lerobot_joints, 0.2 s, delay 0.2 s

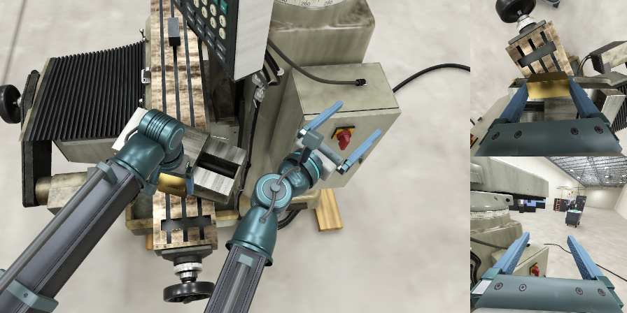R joints -15 179 213 -88 -24 -92, 1052 6 357, 99 -15 -2, -15 -99 0, 80. L joints 8 159 192 0 -90 16, 795 273 123, -1 0 -100, -40 92 1, 70. Torso joints 974. Camera 584 -29 898, 41 27 -87, 61 -79 5
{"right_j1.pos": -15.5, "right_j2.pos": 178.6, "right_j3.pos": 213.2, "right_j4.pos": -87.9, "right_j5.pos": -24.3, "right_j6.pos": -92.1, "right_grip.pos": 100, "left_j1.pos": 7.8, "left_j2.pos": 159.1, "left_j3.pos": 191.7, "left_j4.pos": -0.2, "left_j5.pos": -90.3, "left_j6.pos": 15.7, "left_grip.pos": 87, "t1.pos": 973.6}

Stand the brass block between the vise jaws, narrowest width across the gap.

{"right_j1.pos": -15.5, "right_j2.pos": 178.4, "right_j3.pos": 212.9, "right_j4.pos": -88.1, "right_j5.pos": -24.2, "right_j6.pos": -91.9, "right_grip.pos": 100, "left_j1.pos": 10.9, "left_j2.pos": 176.0, "left_j3.pos": 207.9, "left_j4.pos": -0.4, "left_j5.pos": -90.0, "left_j6.pos": 37.7, "left_grip.pos": 75, "t1.pos": 973.8}
